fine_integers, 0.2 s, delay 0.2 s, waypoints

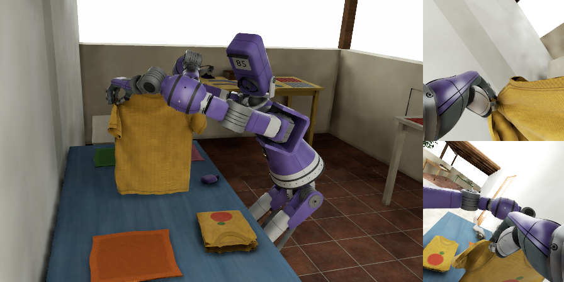R 414 107 1230, 12 41 -91, 26 87 42, 0, tips 16 45 122, 20 57 126, 5 54 125, -13 50 122. L 696 109 1229, 35 -42 -84, -55 64 -54, 0, tips 16 -46 121, 21 -60 125, 4 -57 125, -12 -53 122. Base. Camera 746 1501 1560, -27 -91 -32, -96 27 5
41413,10689,122968,4322,29762,6603,0,1595,4464,12222,1951,5696,12578,452,5352,12477,-1287,4990,12181,69598,10929,122929,-9841,26668,-7899,0,1607,-4558,12139,2094,-5960,12532,413,-5679,12466,-1234,-5277,12153,0,0,0

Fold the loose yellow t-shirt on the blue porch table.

41459,11114,127280,4668,29455,7275,0,1827,6534,11189,1972,3934,11863,469,4782,12136,-1280,5042,12165,69945,11301,127250,-10505,25591,-8658,0,1864,-6404,11244,1999,-4297,11862,448,-5077,12217,-1236,-5363,12155,-34,2,0
